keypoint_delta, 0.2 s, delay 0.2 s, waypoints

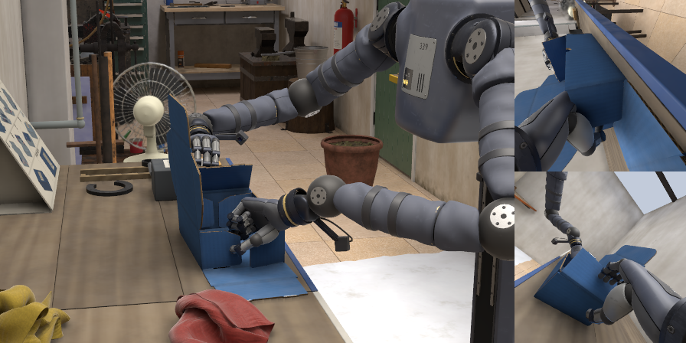R -103 453 1728, 2 71 -71, 18 -70 -69, 65, tips 15 6 124, 21 87 125, 4 87 125, -13 88 122, -27 88 110. L -54 519 1470, -79 58 -20, 27 3 -96, 0, tips 14 -36 107, 20 -49 107, 7 -46 61, -10 -43 56, -22 -42 51. Base. Camera 1372, 0 24 97, 100 0 0

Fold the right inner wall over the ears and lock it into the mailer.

R499516456503497498517505507t501500500i500501500m500501500r500500500l500502500 L499509499500500499499500499t511469470i505519485m500501502r500500500l500500500 B500500500
